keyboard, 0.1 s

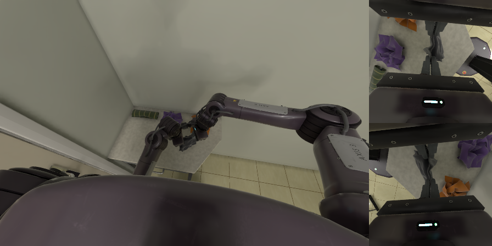R 51 619 314, -22 97 10, -26 -16 95, 3. L -19 620 296, 20 96 21, 25 16 -95, 3. Base. Head 9 57. Camera 1562, 0 84 54, 100 0 0

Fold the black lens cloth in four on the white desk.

R> d10 f1 w13 i1 e2 x1 L> d9 f1 w16 i1 e2 x3
